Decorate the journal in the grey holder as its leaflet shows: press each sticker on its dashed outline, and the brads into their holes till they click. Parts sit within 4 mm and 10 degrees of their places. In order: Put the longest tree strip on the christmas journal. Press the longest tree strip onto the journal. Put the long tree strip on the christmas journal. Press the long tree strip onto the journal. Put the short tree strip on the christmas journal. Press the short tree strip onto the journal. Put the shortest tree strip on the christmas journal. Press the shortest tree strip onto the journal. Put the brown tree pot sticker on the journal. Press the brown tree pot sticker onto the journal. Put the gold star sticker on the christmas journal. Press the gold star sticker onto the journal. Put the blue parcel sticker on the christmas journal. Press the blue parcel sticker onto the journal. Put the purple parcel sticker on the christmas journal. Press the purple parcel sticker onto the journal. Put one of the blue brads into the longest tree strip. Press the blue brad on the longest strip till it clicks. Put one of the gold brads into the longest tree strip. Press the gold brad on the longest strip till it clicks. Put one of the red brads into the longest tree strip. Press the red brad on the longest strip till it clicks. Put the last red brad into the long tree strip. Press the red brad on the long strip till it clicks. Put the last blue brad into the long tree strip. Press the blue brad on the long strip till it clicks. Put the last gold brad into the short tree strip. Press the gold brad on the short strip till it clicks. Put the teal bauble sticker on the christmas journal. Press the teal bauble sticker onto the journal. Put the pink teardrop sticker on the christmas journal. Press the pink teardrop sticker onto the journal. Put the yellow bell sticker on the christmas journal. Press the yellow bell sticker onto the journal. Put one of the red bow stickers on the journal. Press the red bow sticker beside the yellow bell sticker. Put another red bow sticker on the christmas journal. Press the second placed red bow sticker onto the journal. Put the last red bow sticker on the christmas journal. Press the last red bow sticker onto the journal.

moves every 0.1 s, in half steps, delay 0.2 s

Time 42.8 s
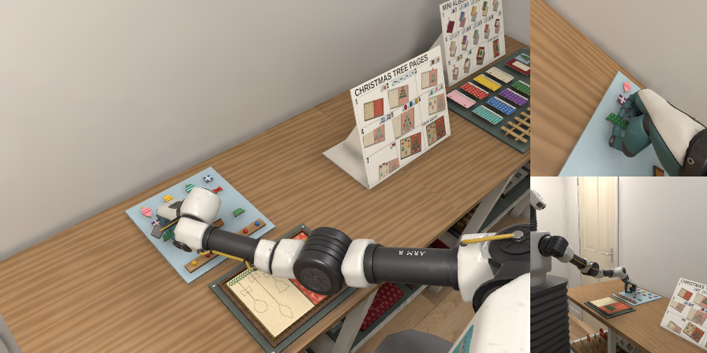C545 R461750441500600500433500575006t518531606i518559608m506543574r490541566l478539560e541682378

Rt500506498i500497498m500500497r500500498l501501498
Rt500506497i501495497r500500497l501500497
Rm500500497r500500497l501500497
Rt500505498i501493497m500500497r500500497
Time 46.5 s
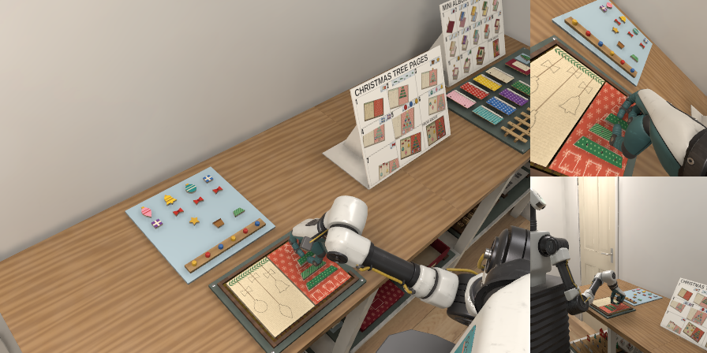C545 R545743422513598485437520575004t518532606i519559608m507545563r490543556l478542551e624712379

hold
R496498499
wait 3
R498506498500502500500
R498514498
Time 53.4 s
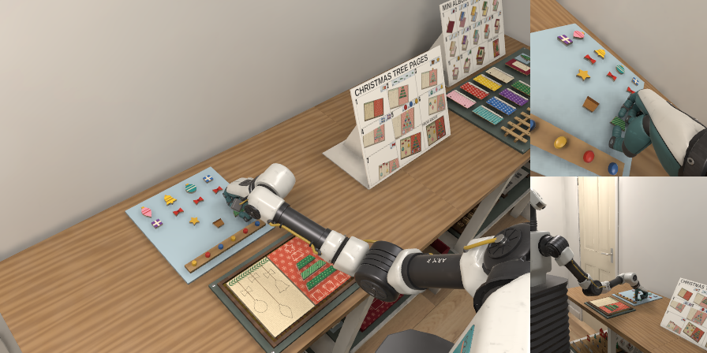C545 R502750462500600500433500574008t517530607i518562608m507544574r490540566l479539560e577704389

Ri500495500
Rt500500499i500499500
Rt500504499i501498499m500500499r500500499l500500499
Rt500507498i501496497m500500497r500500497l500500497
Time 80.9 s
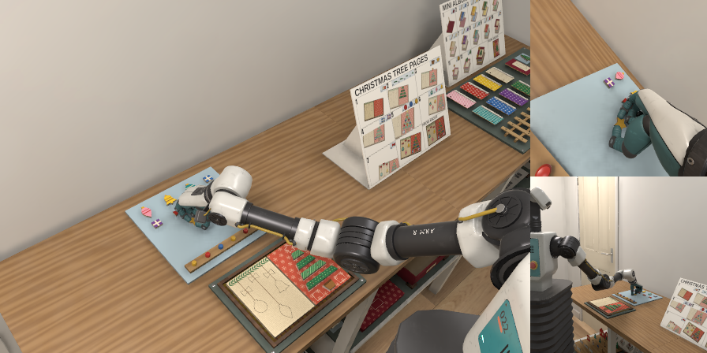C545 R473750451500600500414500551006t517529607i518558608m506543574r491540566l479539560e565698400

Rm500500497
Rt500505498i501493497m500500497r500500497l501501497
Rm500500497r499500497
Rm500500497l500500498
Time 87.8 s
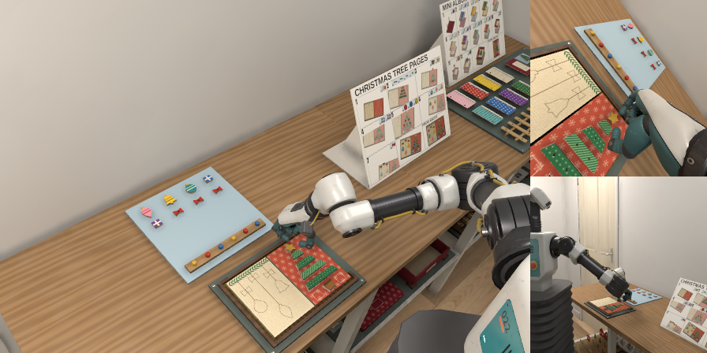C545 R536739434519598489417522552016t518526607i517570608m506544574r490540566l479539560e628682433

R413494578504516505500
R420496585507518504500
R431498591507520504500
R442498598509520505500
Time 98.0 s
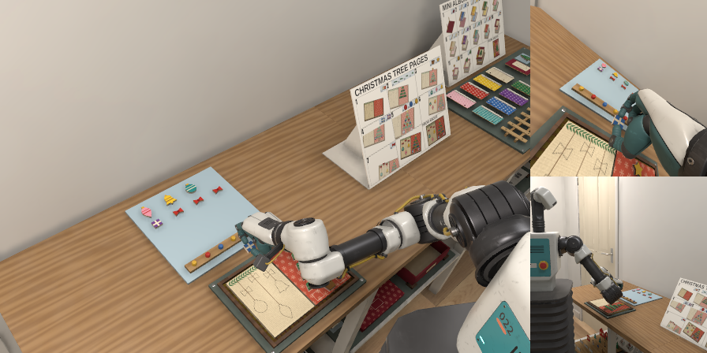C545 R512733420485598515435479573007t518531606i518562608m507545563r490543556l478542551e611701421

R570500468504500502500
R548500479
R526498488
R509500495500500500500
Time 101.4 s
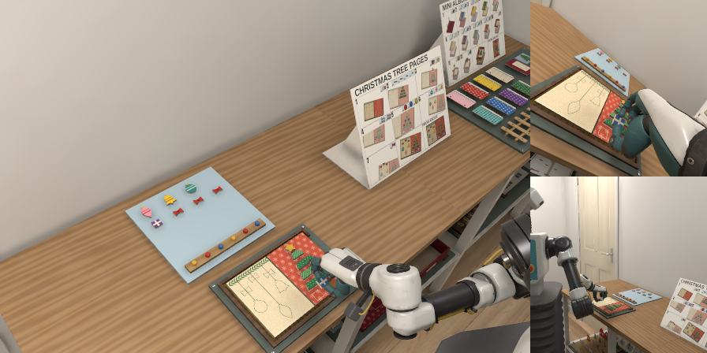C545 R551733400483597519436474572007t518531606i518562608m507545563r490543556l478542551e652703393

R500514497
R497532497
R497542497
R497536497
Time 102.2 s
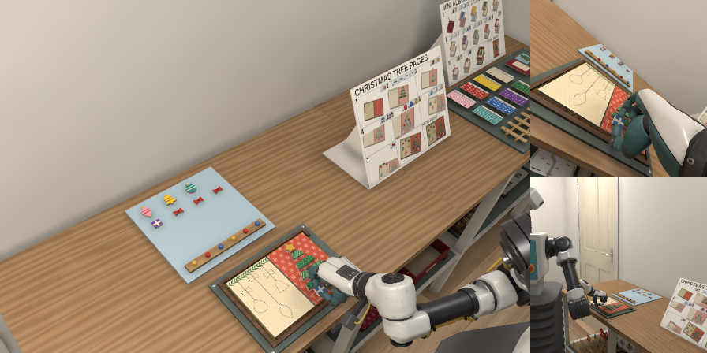C545 R551742400483597519436474572007t518531606i518562608m507545563r490543556l478542551e654704389

hold
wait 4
R499496498
hold
Rt498502499i501493497
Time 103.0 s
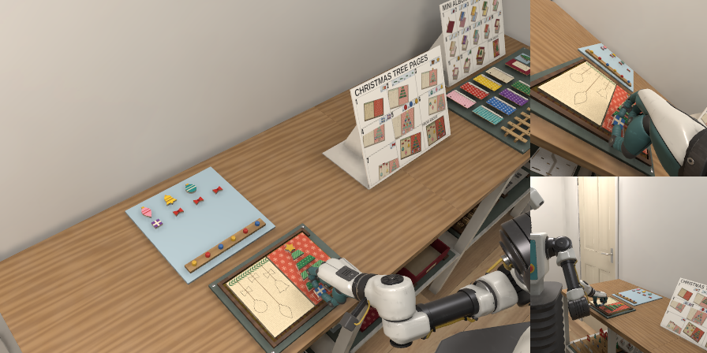C545 R551743400483597519436474572007t518531606i518562608m507545563r490543556l478542551e654704389

hold
hold
R500506497497498497500
R500516497496498495500
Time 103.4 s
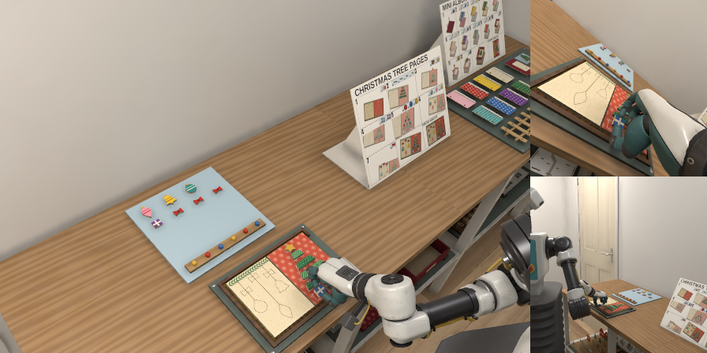C545 R551742400483597519436474572007t517531607i518562608m507545563r490543556l478542551e654704389

R499518498496498495500
R497512497t500502499i501495497
Rt500501499i500498499
R499500496t500499500i500501500
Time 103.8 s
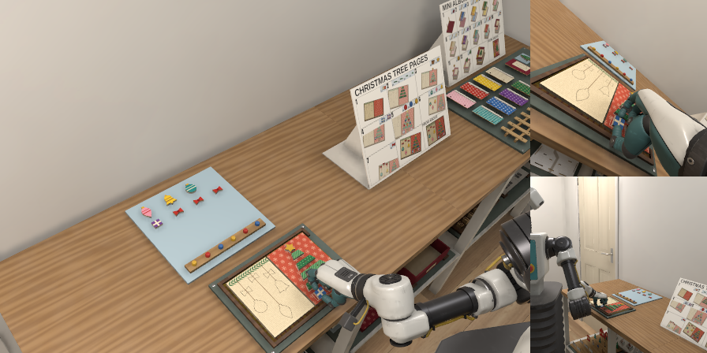C545 R551745400485597517434477572008t517531607i518562608m507545563r490543556l478542551e653704391

Rt500496501i500503500
Ri500504500
Rt500497500
R499496498t500500499m500499505r500498504l501498502
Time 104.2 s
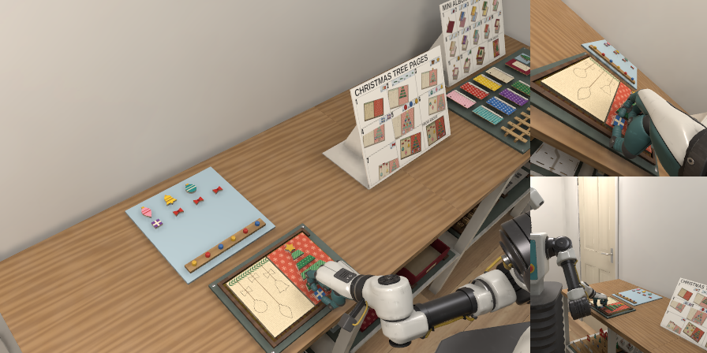C545 R551746400485597517434477572011t517528607i518564608m507545563r490543556l478542551e653704390

R497488500m500498507l500499503
R494480502m500499507r500498507l501498506
R485482516m500500506r500500504l500499504
R477490525r500500504l500500502
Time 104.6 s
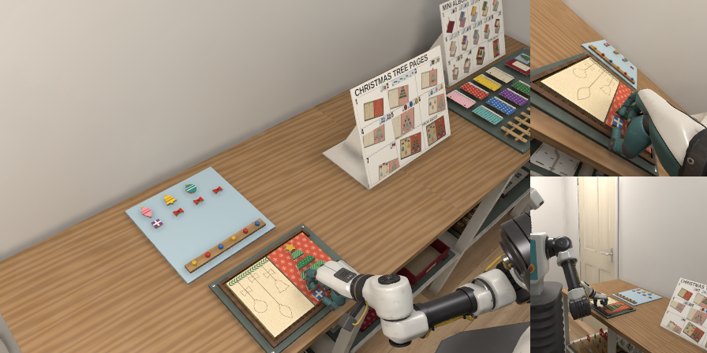C545 R551745400485597517434477572012t517527607i518566608m507543569r490541559l478540553e653703392

R481504521l500500502
R491512508m500500501r500500502l501499503
R499510498
Rt501500500r500499501
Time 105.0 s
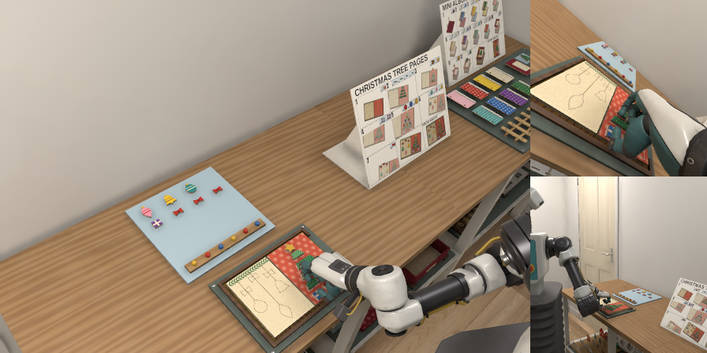C545 R547744405485597516434478572012t517528606i518566608m507543573r490541564l478539558e649701399

Rt501499501
Rr500499501
Rt501498502
R499498498t501497502
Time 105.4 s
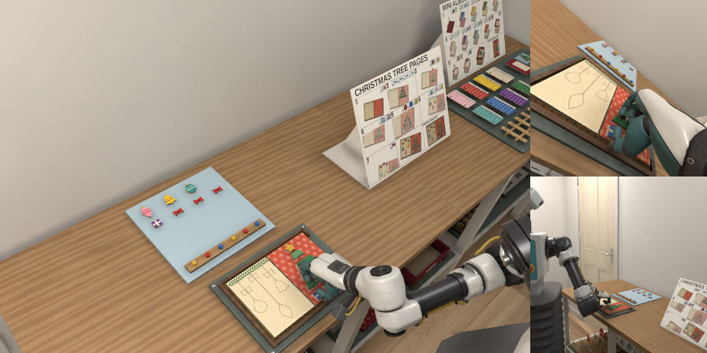C545 R547745404485597516434478572011t517529605i518566608m507543574r490540566l479539560e649701399

R499490498t502497502
R497470497t501495502i499502500
R497446497t500496500
R478440508t499499499
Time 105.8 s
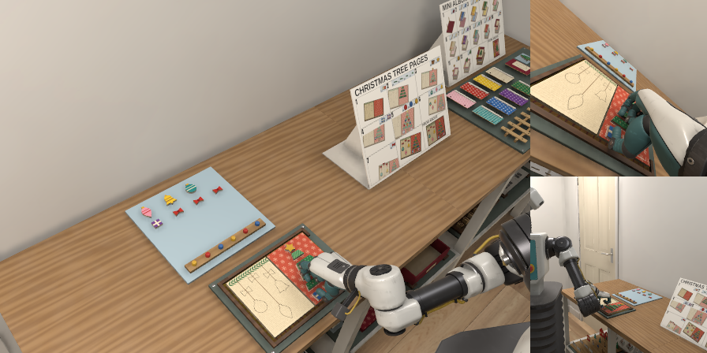C545 R547744405485598516434478572013t518527607i518566608m507543574r490540566l479539560e648701401

R446452526497500497500i500501500
R422472538496500495500
R419486538495500494500t500501500
R435494529
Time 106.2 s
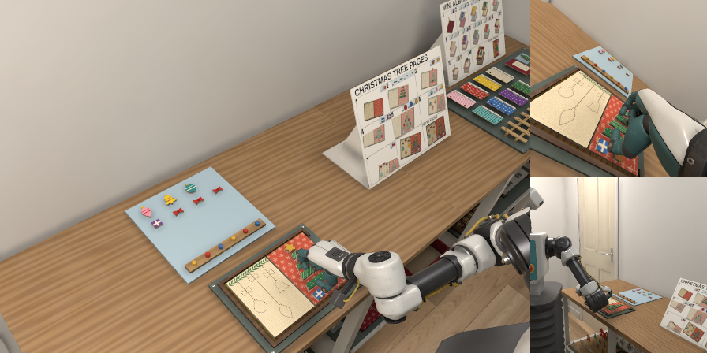C545 R541734408485598515434479572016t517525607i517568608m507543574r490540566l479539560e635693417

R458494518497502497500
R478496508
R491496502500500500500
hold
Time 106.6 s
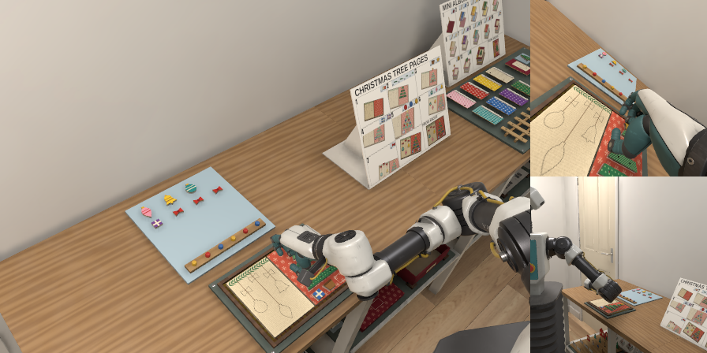C545 R530733414489599513434483573016t517525607i517568608m507543574r490540566l479539560e625689423

hold
hold
B503498500
B513492500
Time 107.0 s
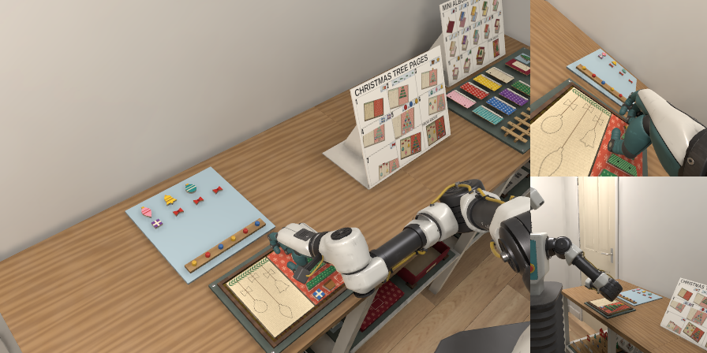C545 R529733414488599513434483573016t517525607i517568608m507543574r490540566l479539560e625689424

B525485500
B534481500
B536479500
B532481500
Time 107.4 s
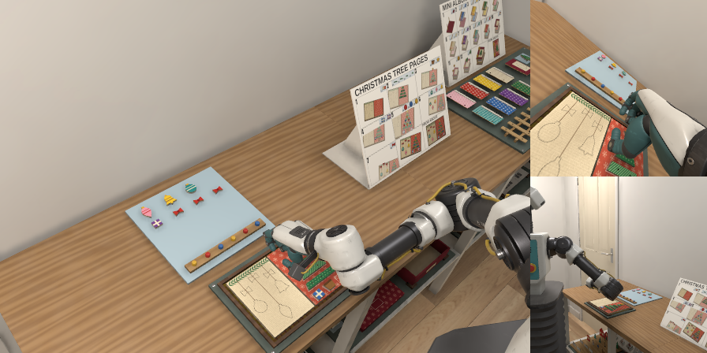C545 R522733417488598513434483573016t517525607i517568608m507543574r490540566l479539560e614689427

B521488500
hold
hold
hold
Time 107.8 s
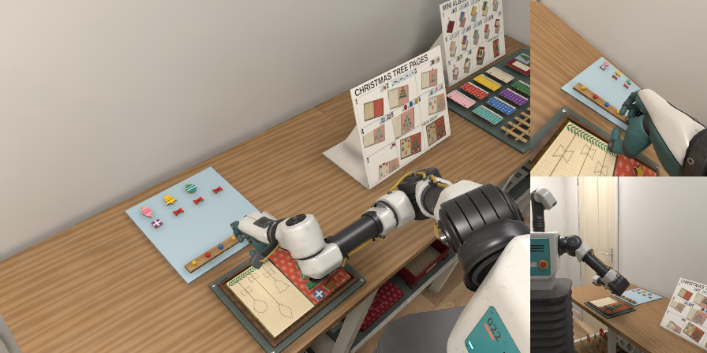C545 R507734422489599512434484573016t517525607i517568608m507543574r490540566l479539560e605689431

hold
hold
hold
hold
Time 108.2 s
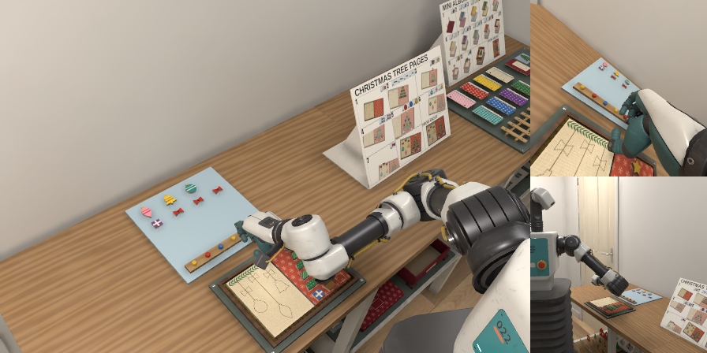C545 R510733421488598513434483573016t517525607i517568608m507543574r490540566l479539560e605689431

hold
hold
hold
hold
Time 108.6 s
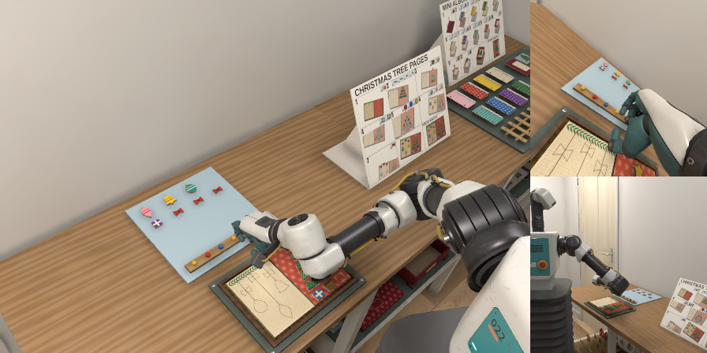C545 R509733421488599513434483573016t517525607i517568608m507543574r490540566l479539560e605689431

R489498502
R478498508499500498500
R459498517497500497500
R441498527496500495500
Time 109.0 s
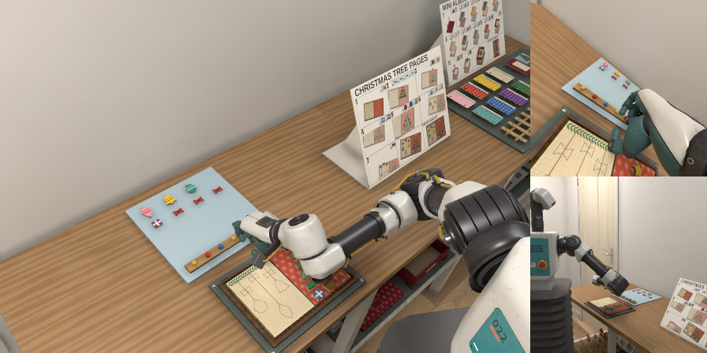C545 R508733422488599512434483573016t517525607i517568608m507543574r490540566l479539560e603689431

R418498539496500495500
R402496548495500494500
R391496552493502495500
R388496554493502495500
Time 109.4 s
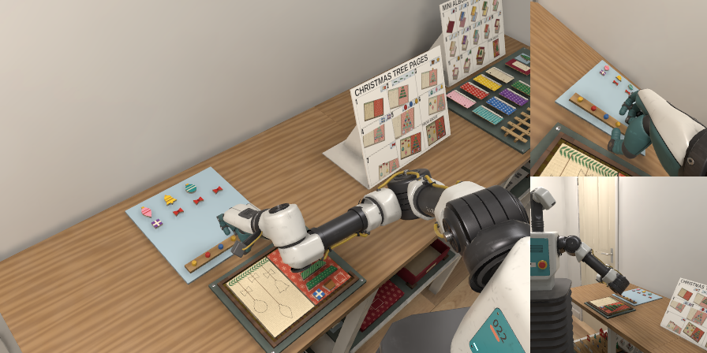C545 R497733427491599510433487573016t517525607i517568608m507543574r490540566l479539560e595690430

R391498555493500495500
R393498553495500494500
R397498552495500494500
R403498547496500495500
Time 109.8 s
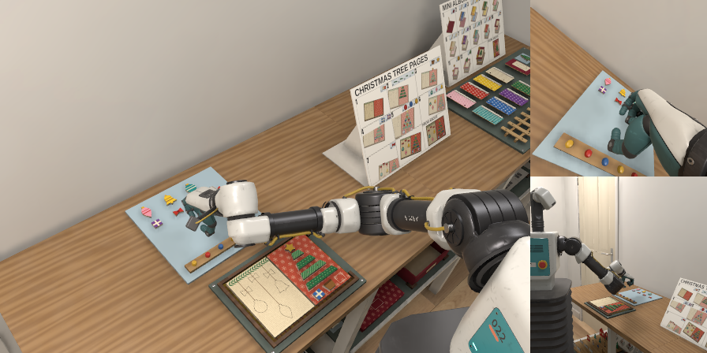C545 R473733440496600504433495574016t517525607i517568608m507543574r490540566l479539560e569697418

R424514537497500497500
R447536525499500498500
R474542512
R493532504
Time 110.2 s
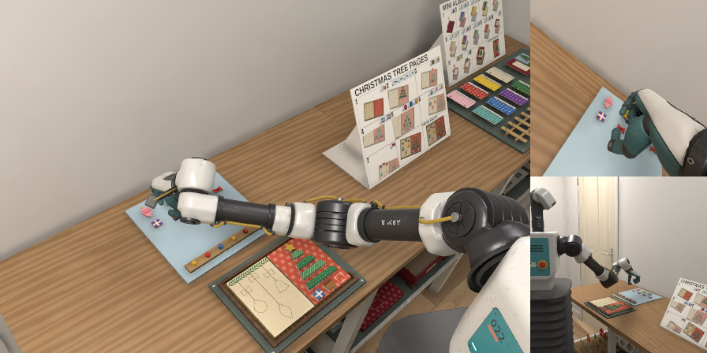C545 R455736449500600500433500574016t517525607i517568608m507543574r490540566l479539560e548693407

R503518500
hold
R503500497
hold
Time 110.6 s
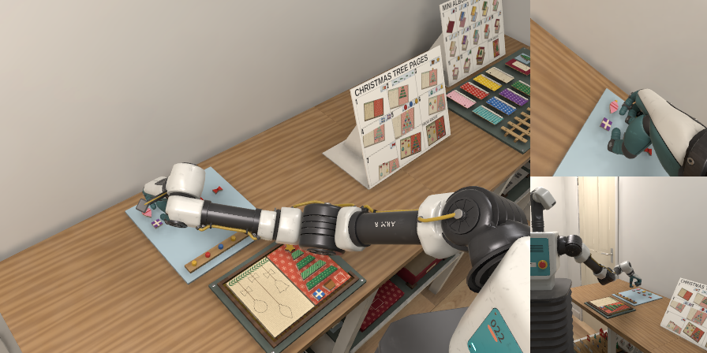C545 R453742450500600500433500574016t517525607i517568608m507543574r490540566l479539560e546693405

hold
hold
hold
hold
R504494499
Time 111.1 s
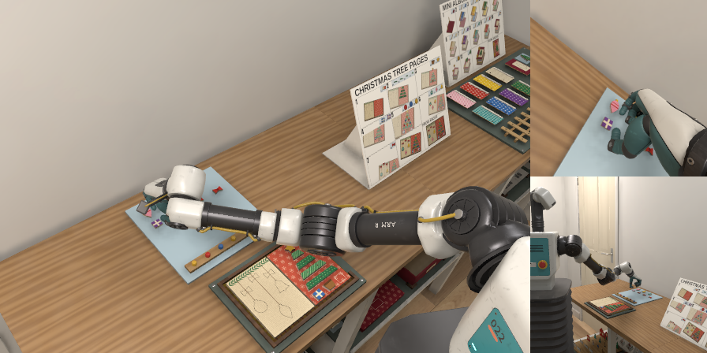C545 R453742450500600500433500574016t517525607i517568608m507543574r490540566l479539560e546693405

R506494498
hold
hold
hold
R496506493
